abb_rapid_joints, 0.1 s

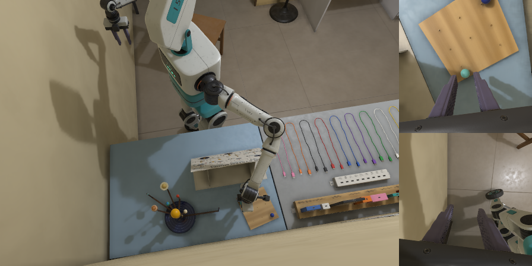R joints 84 110 -65 128 -76 104 -41, 240 -460 301, 0 0 -100, -87 49 0, 52. L joints 90 115 -116 85 -88 65 -62, 157 685 68, 0 0 -100, 52 85 0, 35. Torso joints 398. Base. Camera 393 752 1395, -18 -37 -91, -85 53 -5
T_ROB_R: MoveAbsJ [84.2,110.4,-64.7,127.6,-76.0,104.3,-41.3], vmax, fine, tool0;
T_ROB_R: g_MoveTo 51.6;
T_ROB_L: MoveAbsJ [90.0,115.4,-115.5,85.0,-87.6,64.5,-62.2], vmax, fine, tool0;
T_ROB_L: g_MoveTo 34.7;
Set_torso [398.4];
Set_base [0.0,0.0,0.0];

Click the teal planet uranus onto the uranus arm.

T_ROB_R: MoveAbsJ [84.2,110.3,-64.7,127.5,-76.0,104.3,-41.2], vmax, fine, tool0;
T_ROB_L: MoveAbsJ [90.2,114.7,-117.1,84.4,-87.2,63.1,-62.2], vmax, fine, tool0;
Set_base [0.1,0.0,0.0];
